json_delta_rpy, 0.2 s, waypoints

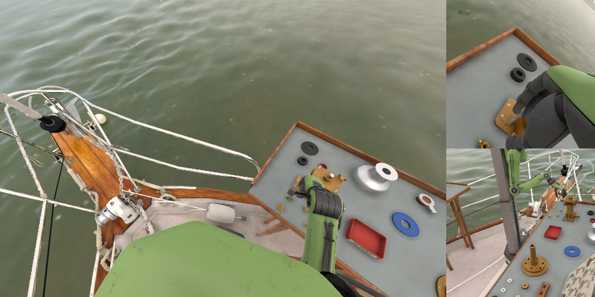R 416 -217 146, 2 -1 -100, 98 -21 2, 31, tips 15 24 125, 24 70 125, 6 70 125, -10 41 66. Base. Camera 116 25 772, 52 19 -83, 34 -94 0

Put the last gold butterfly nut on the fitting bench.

{"arm": {"position": {"x": 10.7, "y": -26.3, "z": 46.9}, "rotation": {"roll": -0.2, "pitch": -0.7, "yaw": -7.0}, "thumb": {"thumb_x": -0.1, "thumb_y": 0.3, "thumb_z": 0.2}, "middle": {"middle_x": -0.2, "middle_y": 0.6, "middle_z": 0.2}, "ring": {"ring_x": 0.0, "ring_y": -1.0, "ring_z": 0.0}}, "base": {"forward": 0.1, "left": 0.0, "turn_left": 0.0}}
